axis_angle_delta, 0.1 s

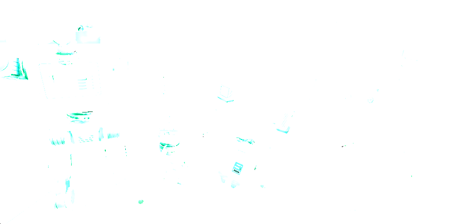R 340 28 1102, 0 0 -100, 0 -100 0, 94. L 585 306 884, 0 2 -100, 71 71 1, 32. Camera 1081 143 1381, -86 27 -43, 28 96 3

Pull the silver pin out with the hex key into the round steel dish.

left position: -0.5 1.0 0.2; rotation: -0.56 0.60 -0.57 0.1
